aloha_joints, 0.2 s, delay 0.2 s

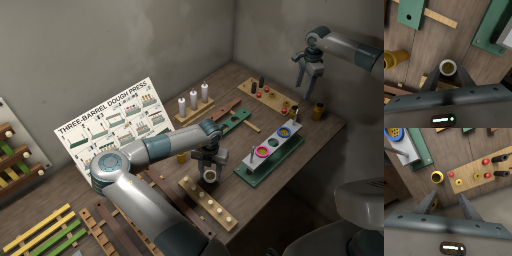R joints 108 33 -112 58 -71 88 -64, 762 -345 137, 0 0 -100, 100 -7 0, 73. L joints 103 37 -107 115 -85 77 42, 539 162 34, 0 0 -100, -57 -82 0, 53. Torso joints 582. Base. Camera -39 345 997, 65 -14 -75, -28 -96 -6
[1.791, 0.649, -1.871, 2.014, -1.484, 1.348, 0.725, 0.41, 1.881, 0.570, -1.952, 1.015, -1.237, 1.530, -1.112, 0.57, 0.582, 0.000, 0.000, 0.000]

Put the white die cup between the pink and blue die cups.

[1.895, 0.526, -1.802, 1.895, -1.328, 1.425, 0.714, 0.33, 1.880, 0.570, -1.953, 1.014, -1.237, 1.529, -1.112, 0.57, 0.583, 0.000, 0.000, 0.000]
